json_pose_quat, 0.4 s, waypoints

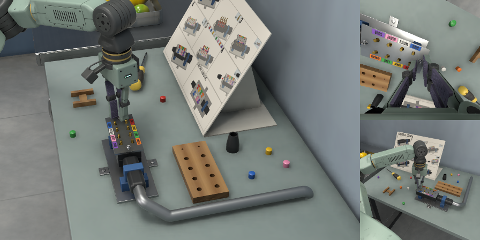R 659 29 88, 0 1 -100, -37 93 1, 13. Camera 521 -1103 905, 19 78 -60, 97 -24 0
{"arm": {"position": [0.659, 0.029, 0.088], "rotation": [0.001, -0.189, 0.982, 0.003], "gripper": 0.013}}

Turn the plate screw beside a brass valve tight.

{"arm": {"position": [0.660, 0.014, 0.109], "rotation": [0.001, -0.282, 0.959, 0.003]}}
